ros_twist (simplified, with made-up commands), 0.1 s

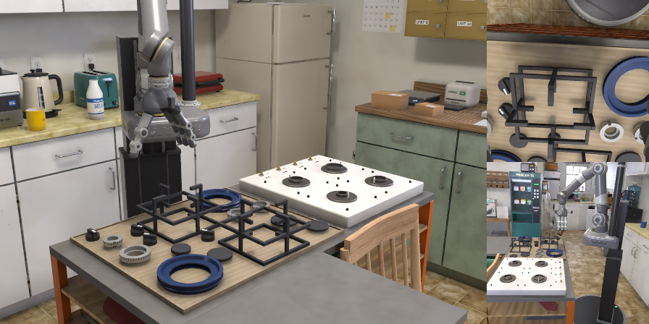R 420 -61 224, 0 -1 -100, -40 92 -1, 152, tips 0 -95 175, 30 94 176, 0 94 176, -30 94 176. Base. Camera 1930 -376 645, -89 34 -30, 36 93 0

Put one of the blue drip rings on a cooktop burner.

twist: {linear: {x: -0.006, y: 0.207, z: -0.099}, angular: {x: 0.01, y: -0.03, z: 0.40}}
gripper: {position: 0.152}
thumb: {thumb_x: 0.000, thumb_y: 0.000, thumb_z: 0.000}
index: {index_x: 0.000, index_y: 0.000, index_z: 0.000}
middle: {middle_x: 0.000, middle_y: 0.000, middle_z: 0.000}
ring: {ring_x: 0.000, ring_y: 0.000, ring_z: 0.000}
cmd_vel: {linear: {x: 0.000, y: 0.000}, angular: {z: 0.00}}
